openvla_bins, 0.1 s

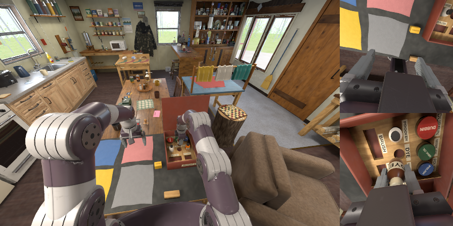R 81 222 891, -1 78 63, -12 -63 77, 37. L -194 172 637, 0 77 63, 99 -8 10, 94. Base. Camera 894, 0 -77 -63

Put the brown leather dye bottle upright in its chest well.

129 131 133 128 128 128 91 128 128 128 128 128 128 255 128 128 128
